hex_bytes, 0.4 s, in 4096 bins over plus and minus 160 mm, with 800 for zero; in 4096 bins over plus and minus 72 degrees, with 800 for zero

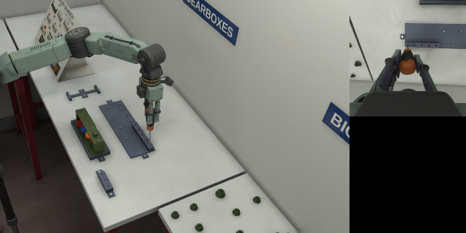R -3 946 1074, 3 100 -3, -50 5 87, 31. Base. Camera 1921, 6 66 75, 100 -9 0

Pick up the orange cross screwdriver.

8028097AD800800800FCA800800800
